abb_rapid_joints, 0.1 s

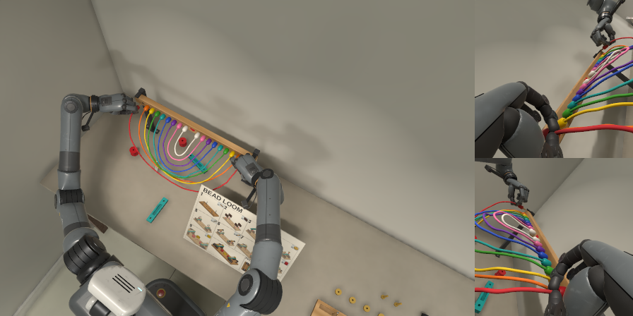R joints 128 36 -127 72 -144 -33 -88, 642 99 281, 19 43 -88, 23 85 47, 0, tips 18 38 108, 24 51 108, 6 45 63, -14 43 56. L joints 15 57 42 81 105 -84 -58, 545 550 279, 60 -30 -74, -50 58 -64, 0, tips 17 -38 108, 24 -51 109, 6 -45 63, -14 -43 56. Torso joints 571. Base. Camera 165 -213 1465, 38 25 -89, 66 -75 7
T_ROB_R: MoveAbsJ [128.3,36.0,-126.9,72.5,-144.1,-33.5,-88.3], vmax, fine, tool0;
T_ROB_R: g_MoveTo 0.0;
T_ROB_R: Set_thumb [17.5,37.9,107.6];
T_ROB_R: Set_index [24.3,50.5,108.1];
T_ROB_R: Set_middle [5.6,45.2,63.3];
T_ROB_R: Set_ring [-13.6,42.9,56.1];
T_ROB_L: MoveAbsJ [14.6,57.0,41.8,81.4,104.7,-83.8,-58.4], vmax, fine, tool0;
T_ROB_L: g_MoveTo 0.0;
T_ROB_L: Set_thumb [17.1,-38.3,108.1];
T_ROB_L: Set_index [24.3,-51.0,109.0];
T_ROB_L: Set_middle [5.6,-45.1,63.1];
T_ROB_L: Set_ring [-13.6,-42.9,55.9];
Set_torso [570.6];
Set_base [0.0,0.0,0.0];

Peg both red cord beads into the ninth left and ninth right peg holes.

T_ROB_R: MoveAbsJ [128.1,35.8,-127.4,71.8,-144.8,-34.7,-87.9], vmax, fine, tool0;
T_ROB_R: Set_thumb [18.5,44.9,104.6];
T_ROB_R: Set_index [24.3,45.5,105.1];
T_ROB_R: Set_middle [5.6,45.2,63.2];
T_ROB_R: Set_ring [-13.5,42.9,56.0];
T_ROB_L: MoveAbsJ [15.8,57.1,41.5,79.8,105.1,-84.3,-59.9], vmax, fine, tool0;
T_ROB_L: g_MoveTo 0.5;
T_ROB_L: Set_thumb [18.6,-49.3,102.1];
T_ROB_L: Set_index [23.3,-41.5,103.0];
T_ROB_L: Set_middle [5.6,-45.2,63.0];
T_ROB_L: Set_ring [-13.4,-42.2,56.5];
Set_base [0.1,0.0,0.0];
